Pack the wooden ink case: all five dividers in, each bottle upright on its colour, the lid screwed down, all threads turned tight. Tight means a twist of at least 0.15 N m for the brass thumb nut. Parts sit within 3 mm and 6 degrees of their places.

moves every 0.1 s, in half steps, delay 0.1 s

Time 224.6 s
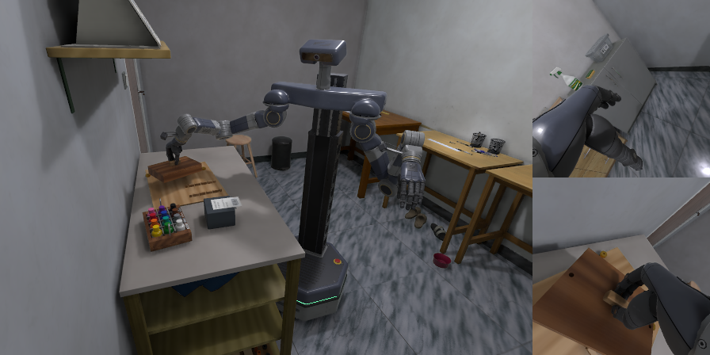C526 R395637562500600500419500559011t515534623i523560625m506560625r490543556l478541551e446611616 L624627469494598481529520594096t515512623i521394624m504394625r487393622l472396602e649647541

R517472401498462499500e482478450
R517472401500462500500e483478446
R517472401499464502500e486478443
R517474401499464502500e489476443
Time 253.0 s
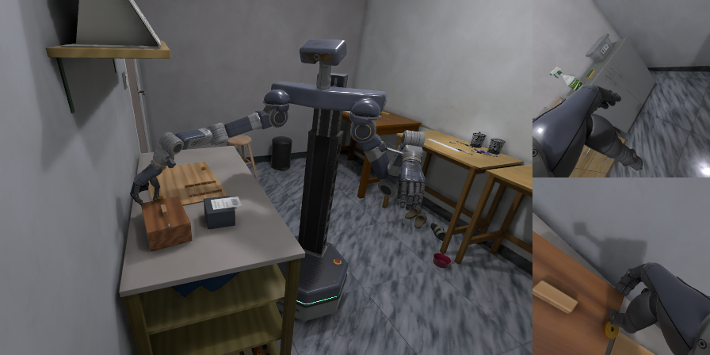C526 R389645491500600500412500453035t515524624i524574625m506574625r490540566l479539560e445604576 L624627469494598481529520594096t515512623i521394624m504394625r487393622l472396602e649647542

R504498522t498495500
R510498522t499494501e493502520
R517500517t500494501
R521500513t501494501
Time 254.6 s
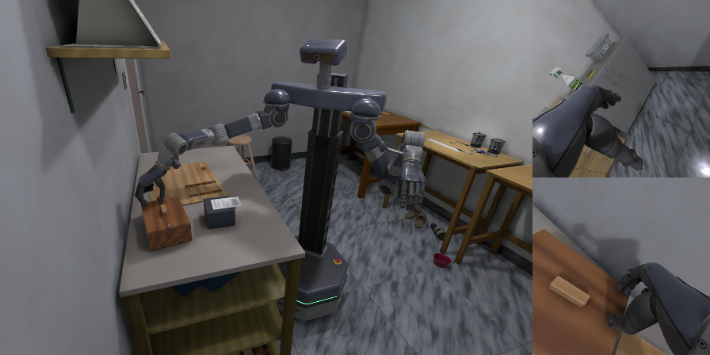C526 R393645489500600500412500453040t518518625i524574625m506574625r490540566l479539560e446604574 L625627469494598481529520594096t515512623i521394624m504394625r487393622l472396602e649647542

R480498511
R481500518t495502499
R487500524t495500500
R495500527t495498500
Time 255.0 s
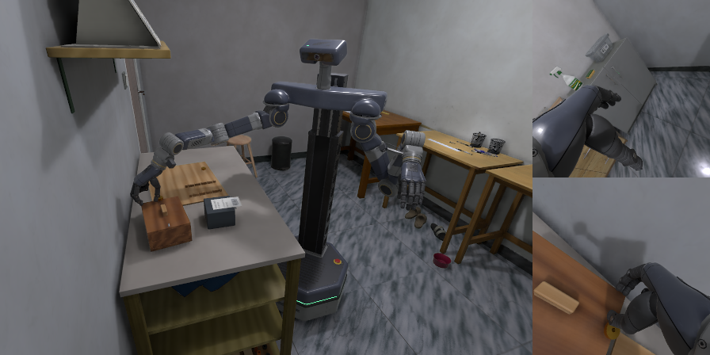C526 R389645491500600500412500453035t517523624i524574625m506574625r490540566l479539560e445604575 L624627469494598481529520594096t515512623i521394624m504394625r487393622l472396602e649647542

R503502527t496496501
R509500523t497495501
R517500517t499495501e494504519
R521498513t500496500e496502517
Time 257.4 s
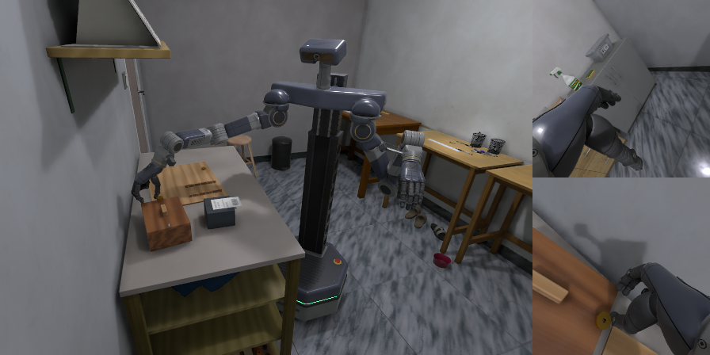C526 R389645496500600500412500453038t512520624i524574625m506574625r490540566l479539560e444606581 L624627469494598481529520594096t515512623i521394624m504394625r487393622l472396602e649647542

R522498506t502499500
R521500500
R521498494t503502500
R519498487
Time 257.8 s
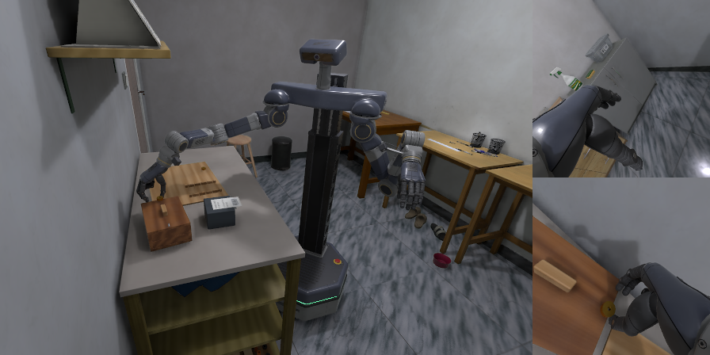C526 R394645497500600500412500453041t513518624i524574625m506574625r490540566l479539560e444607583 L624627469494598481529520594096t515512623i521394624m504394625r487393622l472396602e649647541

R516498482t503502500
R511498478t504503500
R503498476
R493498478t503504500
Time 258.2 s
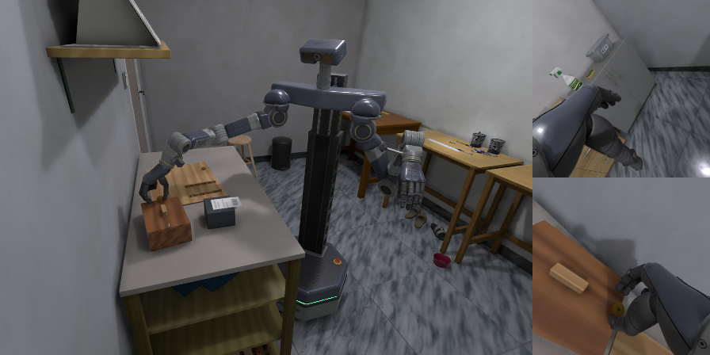C526 R396645493500600500412500452041t516518624i524574625m506574625r490540566l479539560e445607579 L624627469494598481529520594096t515512623i521394624m504394625r487393622l472396602e649647541

R485498484
R479498490t500502500
R479498497t498500500
R476498503
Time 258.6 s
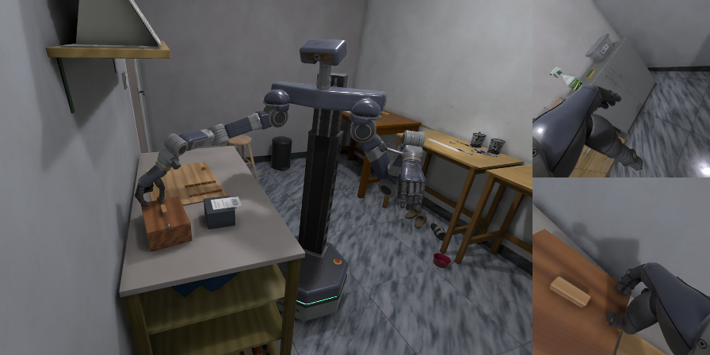C526 R393645489500600500412500453039t518520625i524574625m506574625r490540566l479539560e446604574 L624627469494598481529520594096t515512623i521394624m504394625r487393622l472396602e649647542

R477498512t497499500
R480500520
R486500525t495499499
R492502530
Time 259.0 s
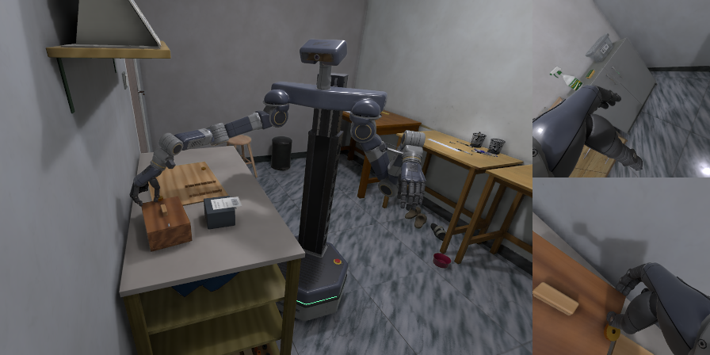C526 R388645490500600500412500453037t518521624i524574625m506574625r490540566l479539560e446604575 L624627469494598481529520594096t515512623i521394624m504394625r487393622l472396602e649647542

R502502531t495496500
R512500526e494506529
R518498519t499496501
R522500514t501500500
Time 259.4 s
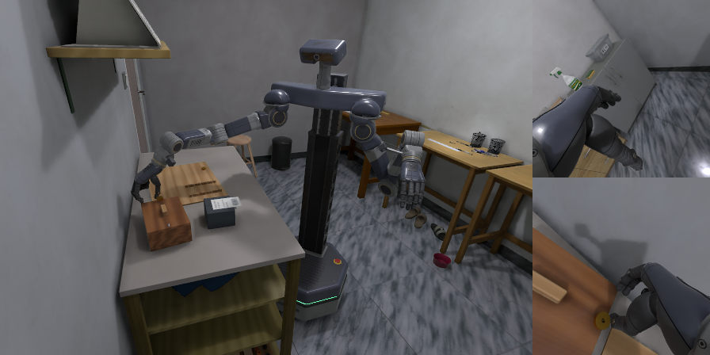C526 R389645496500600500412500453040t513519624i524574625m506574625r490540566l479539560e444606581 L624627469494598481529520593096t515512623i521394624m504394625r487393622l472396602e648647542

R525500508t502501500
R526498501
R522498493
R519498487t502501500
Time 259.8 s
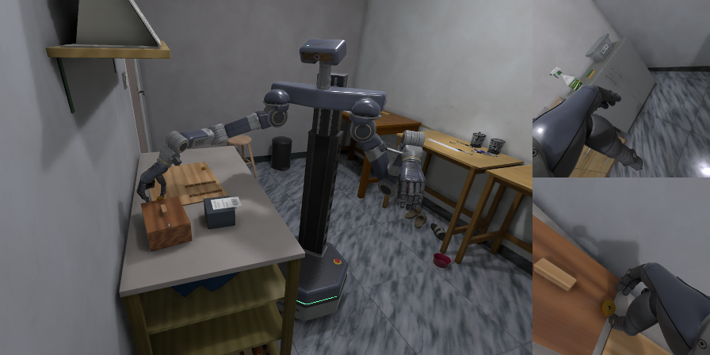C526 R394646497500600500412500453040t514519624i524574625m506574625r490540566l479539560e444608583 L624627469494598481529520594096t515512623i521394624m504394625r487393622l472396602e649647542

R514498491
hold
Rt502502500
hold
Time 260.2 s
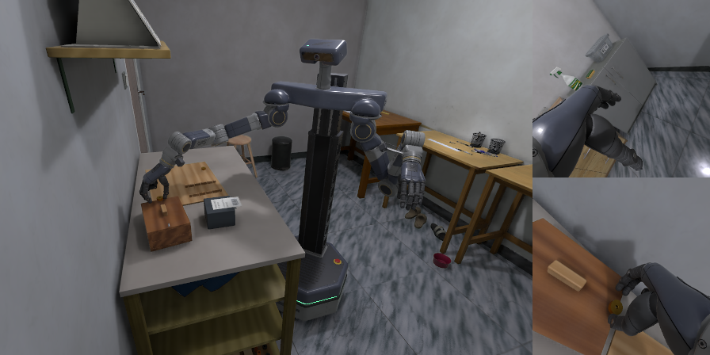C526 R396646495500600500412500452040t515518624i524574625m506574625r490540566l479539560e445608582 L624627469494598481529520594096t515512623i521394624m504394625r487393622l472396602e649647542

R500498500
R501496490
R501494480502500501500t501502500
R498494477
R493496481t501505500
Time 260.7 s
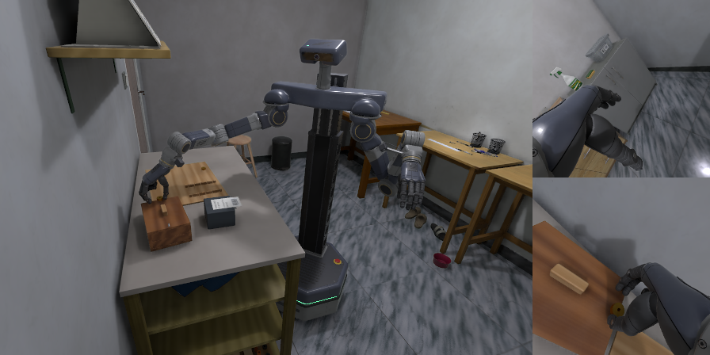C526 R396645493500600501412500452042t515516625i524574625m506574625r490540566l479539560e445606578 L624627469494598481529520594096t515512623i521394624m504394625r487393622l472396602e649647542

R485498487
R482500493
R479498500t498504499
R479498506
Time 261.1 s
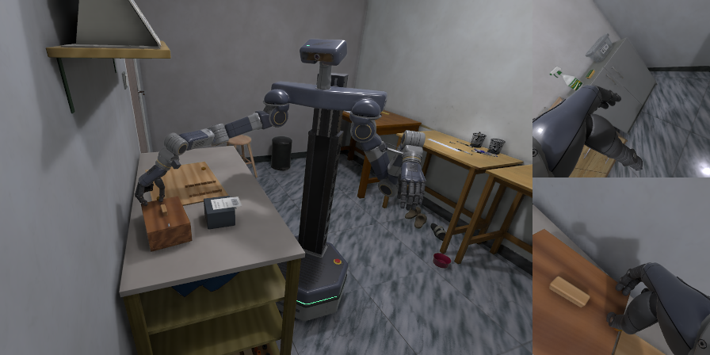C526 R393645489500600501412500453038t518521625i524574625m506574625r490540566l479539560e446604574 L624627469494598481529520594096t515512623i521394624m504394625r487393622l472396602e649647542

R481498510
R483500517t496499500
R487500524t495498500
R495500524t496497500
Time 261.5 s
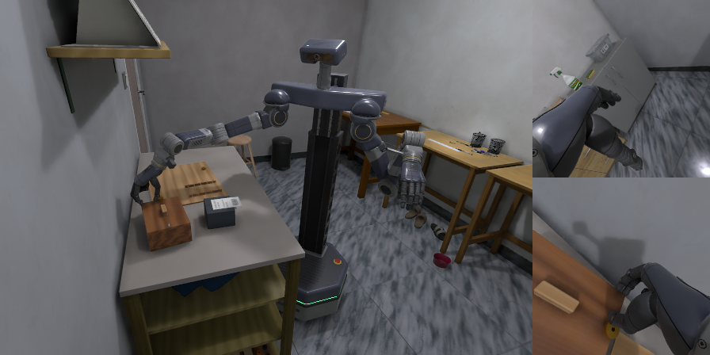C526 R389645491500600500412500453035t517524624i524574625m506574625r490540566l479539560e445604575 L624627469494598481529520594096t515512623i521394624m504394625r487393622l472396602e649647542

R503500524t496495500
R510500522t497494501e495504524
R517500517t499494501
R521500513
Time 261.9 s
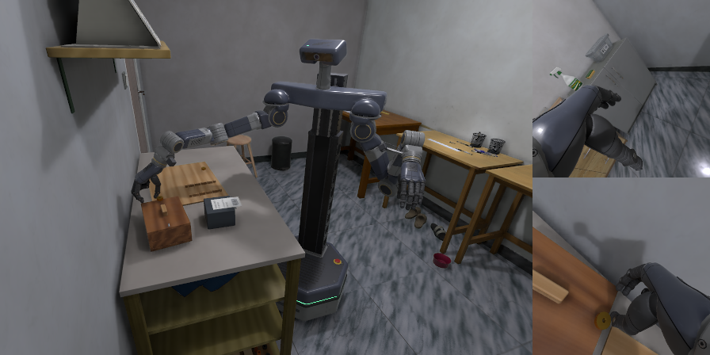C526 R389645496500600501412500453038t512521624i524574625m506574625r490540566l479539560e444605581 L624627469494598481529520594096t515512623i521394624m504394625r487393622l472396602e648647542

R522500506t502498500
R523498498t503499500
R519498493t503501500
R519498487
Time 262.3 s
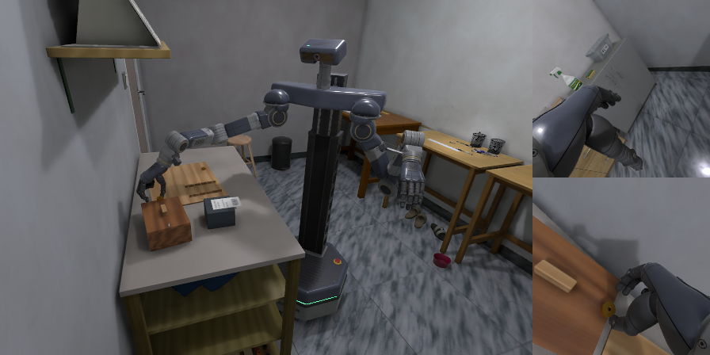C526 R394645497500600501412500453042t512517624i524574625m506574625r490540566l479539560e444607582 L624627469494598481529520594096t515512623i521394624m504394625r487393622l472396602e648647542

R513498482t504502500
R507498480t504503500
R499498480t503504500
R493498481t502505500
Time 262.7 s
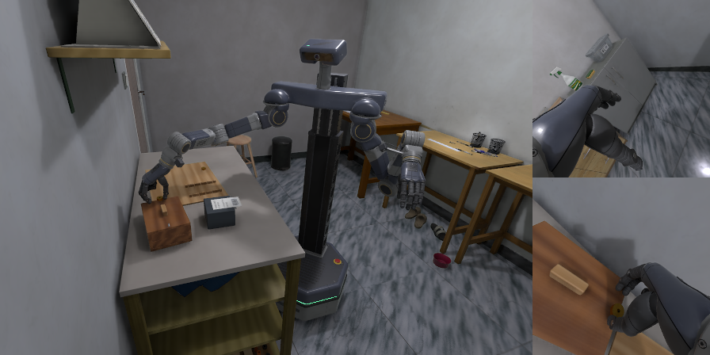C526 R396645493500600501412500452043t516516625i524574625m506574625r490540566l479539560e445606578 L624627469494598481529520594096t515512623i521394624m504394625r487393622l472396602e648647542

R488498487t501505500
R484498491t499505499
R480498499
R478498504
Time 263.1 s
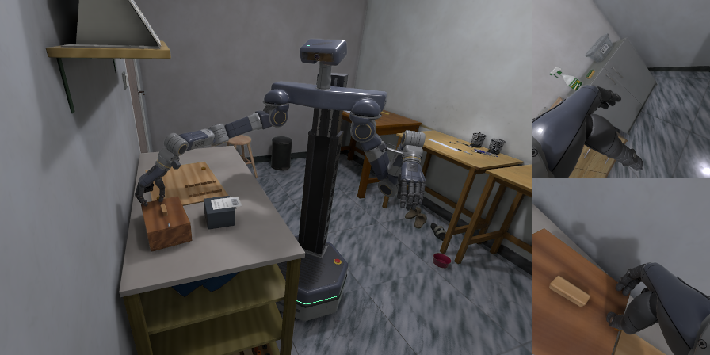C526 R393645489500600501412500453038t518521624i524574625m506574625r490540566l479539560e446604574 L624627469494598481529520594096t515512623i521394624m504394625r487393622l472396602e648647542

R480498511t497500500
R483500517
R489500522t495498500
R496500526t496497500
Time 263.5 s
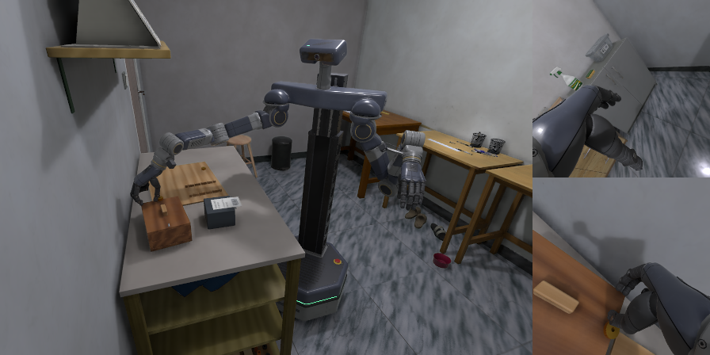C526 R389645491500600501412500453035t517524624i524574625m506574625r490540566l479539560e446604575 L624627469494598481529520594096t515512623i521394624m504394625r487393622l472396602e648647542

R505500525t496495501
R510502522t497494501e495504524
R517500517t498493501
R521498513t500494501
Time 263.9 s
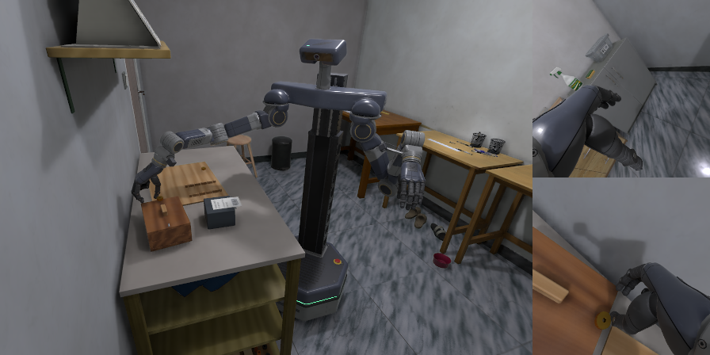C526 R389645496500600501412500453038t512521624i524574625m506574625r490540566l479539560e444605581 L624627469494598481529520594096t515512623i521394624m504394625r487393622l472396602e648647542

R522498506t501496500
R523500498t502498500
R519498493t503500500
R518498489t503502500
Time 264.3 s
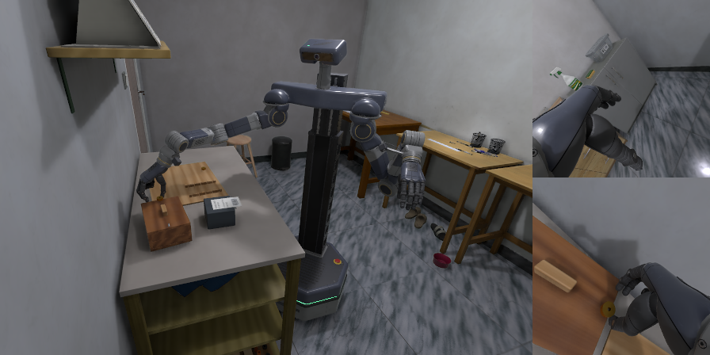C526 R394645496500600501412500453043t513516624i524574625m506574625r490540566l479539560e444607582 L624627469494598481529520594096t515512623i521394624m504394625r487393622l472396602e648647542

R516498482
R513498479t502503500
R503498479t502504500
R493498481
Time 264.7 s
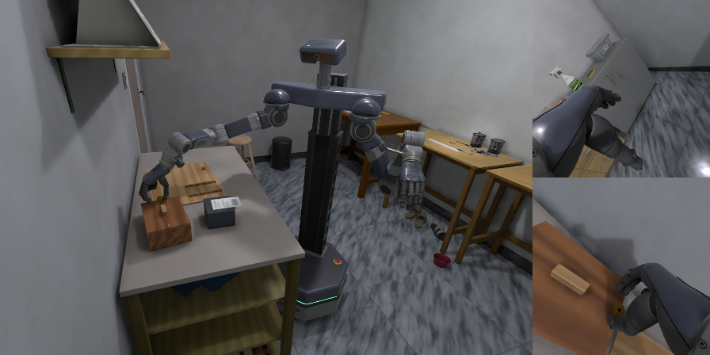C526 R397645492500600501412500452042t515517625i524574625m506574625r490540566l479539560e445606578 L624627469494598481529520594096t515512623i521394624m504394625r487393622l472396602e648647542

R485498484t501503499
R481498489t500502499
R477498496
R476498503t499500500
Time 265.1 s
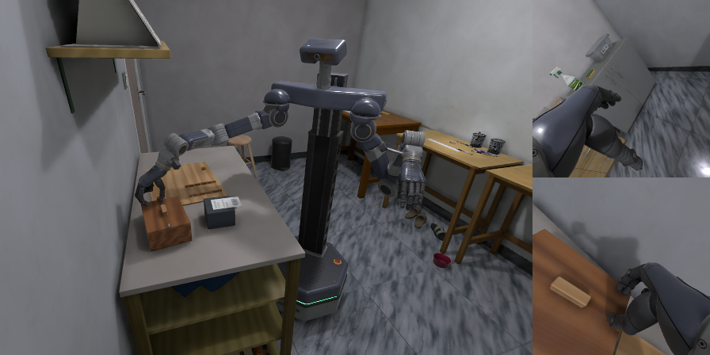C526 R392645489500600501412500452039t517520624i524574625m506574625r490540566l479539560e446604573 L624627469494598481529520594096t515512623i521394624m504394625r487393622l472396602e648647542

R478498513t498500500
R481500518
R486500525t496499501
R494500529
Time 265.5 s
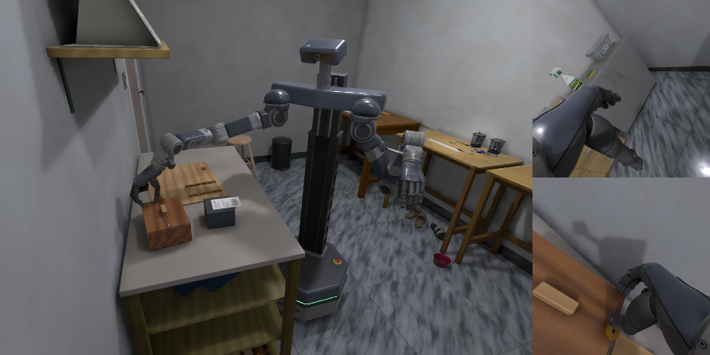C526 R388645490500600500412500453037t518522624i524574625m506574625r490540566l479539560e446604575 L624627469494598481529520594096t515512623i521394624m504394625r487393622l472396602e648647542

R504502530t496497501
R512500526t497496500
R517498520t499496500e495506524
R522498514e496504520
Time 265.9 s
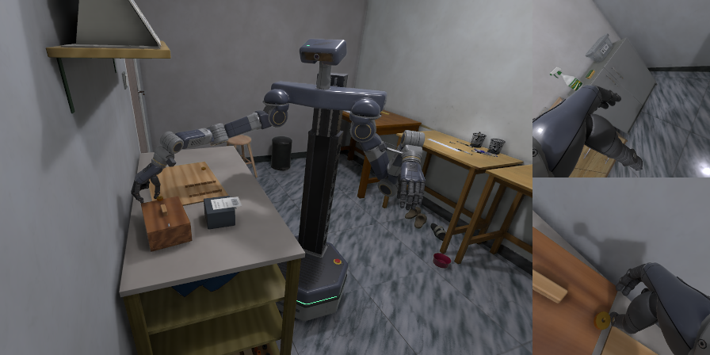C526 R389645496500600500412500453039t513520625i524574625m506574625r490540566l479539560e444606581 L624627469494598481529520594096t515512623i521394624m504394625r487393622l472396602e648647542

R524498505t502499500e498504511
R524500500t502500500
R522498493t502501500
R520498486
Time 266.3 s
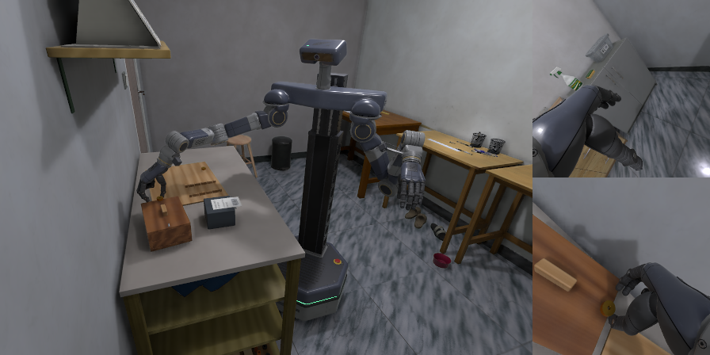C526 R394645497499600500412500453041t513518624i524574625m506574625r490540566l479539560e444607583 L624627469494598481529520594096t515512623i521394624m504394625r487393622l472396602e649647542

R516498479t502501500
R510498477t502502500
R498498477
R491498479t502503499
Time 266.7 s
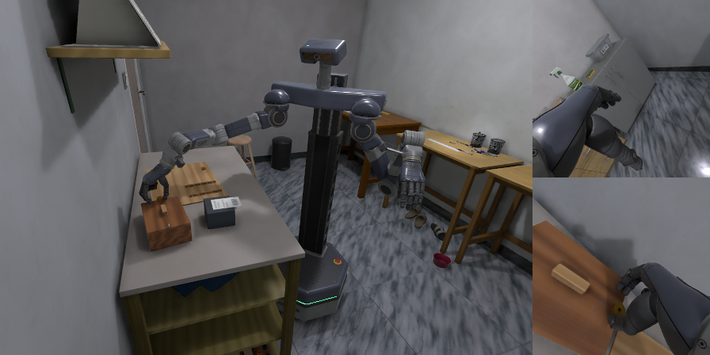C526 R397645492500600501412500452041t515518625i524574625m506574625r490540566l479539560e445606578 L624627469494598481529520594096t515512623i521394624m504394625r487393622l472396602e649647542

R486498485
R481498489t500503499
R477500496t499500500
R476498503
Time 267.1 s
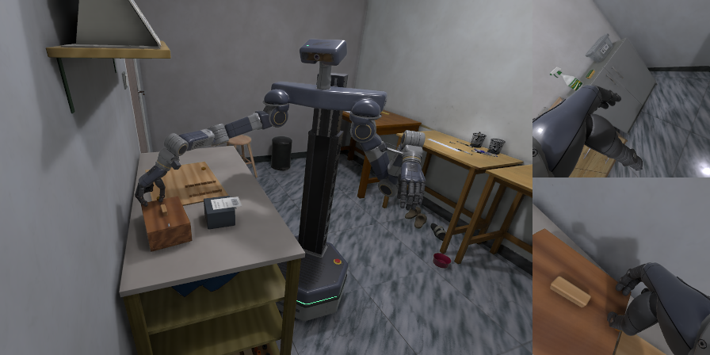C526 R392645489500600501412500452038t517521624i524574625m506574625r490540566l479539560e446604573 L624627469494598481529520594096t515512623i521394624m504394625r487393622l472396602e649647542

R478498513t498499500
R481500518t497499500
R486500525t496498501
R494500529
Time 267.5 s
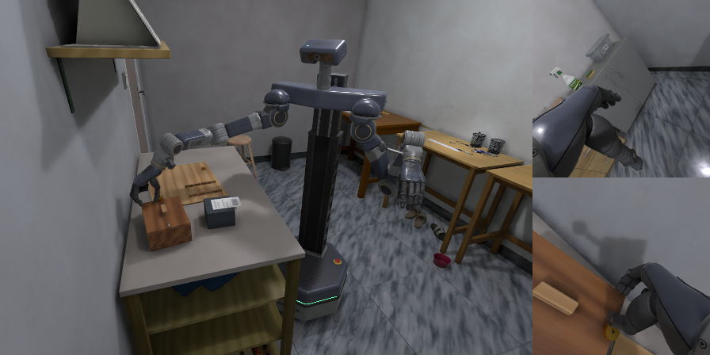C526 R388645490500600500412500453037t517522624i524574625m506574625r490540566l479539560e446604574 L624627469494598481529520594096t515512623i521394624m504394625r487393622l472396602e649647542

R504502530t496496501
R512502526
R520500520t499495500e495506524
R522498514
